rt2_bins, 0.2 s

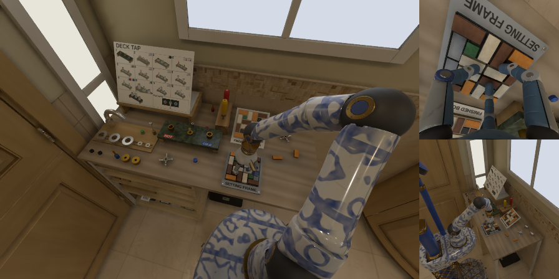R 418 123 34, 0 2 -100, 2 100 2, 41, tips 0 -28 146, 24 15 147, -25 15 146. Base. Camera 11 170 752, 58 15 -80, 25 -97 0

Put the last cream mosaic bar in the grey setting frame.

0 129 126 132 128 128 128 159 128 128 128 128 128 128 128 128 128 128 128 128
